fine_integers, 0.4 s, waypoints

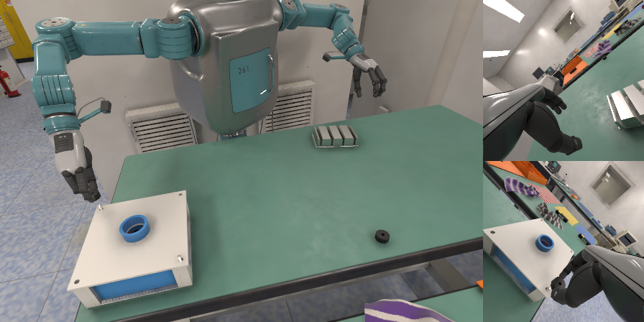R 253 -619 138, 1 0 -100, 89 -46 1, 13, tips 14 27 124, 15 66 125, 6 45 62. L 461 239 132, 32 -11 -94, -88 33 -34, 61, tips 15 -9 125, 21 -85 125, 4 -85 125. Base. Camera 819 -666 503, -62 53 -57, 69 72 -8
25273,-61933,13791,26846,16300,141,1298,1404,2725,12408,1492,6551,12510,642,4494,6249,46093,23890,13159,-16615,23943,-4104,6087,1541,-915,12454,2120,-8495,12521,435,-8508,12513,0,0,0

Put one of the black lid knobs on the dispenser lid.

25278,-61921,13441,26847,16299,133,0,1512,3040,12301,1590,6164,12412,642,4494,6449,46089,23886,13158,-16615,23944,-4104,6109,1548,-891,12452,2116,-8529,12497,438,-8514,12508,-1,8,4
